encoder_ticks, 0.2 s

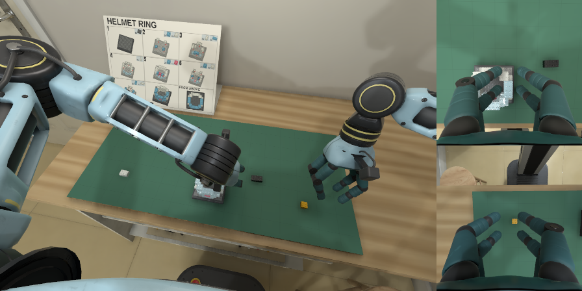R joints 89 56 -92 114 108 -99 -30, 353 -204 931, -37 1 -93, 1 100 1, 27, tips 19 -22 131, 19 21 131, -19 22 131, -19 -22 131. L joints 98 26 -112 128 -118 76 17, 383 44 867, 37 -1 -93, -1 -100 1, 23, tips 19 20 131, 19 -19 131, -19 -21 131, -19 20 131. Torso joints 662. Base. Head 10 53. Camera 126 12 1353, 59 10 -80, 17 -98 0
3066,2685,1003,3343,3272,922,1702,27,19,-22,131,19,21,131,-19,22,131,-19,-22,131,3159,2349,773,3502,700,2910,2241,23,19,20,131,19,-19,131,-19,-21,131,-19,20,131,662,0,0,2048,2162,2656

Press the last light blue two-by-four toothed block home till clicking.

3066,2685,1003,3343,3272,922,1702,27,19,-22,131,19,22,131,-19,23,131,-19,-22,131,3159,2349,773,3502,700,2910,2241,27,19,22,131,19,-22,130,-19,-22,131,-19,22,131,662,0,0,2048,2163,2655
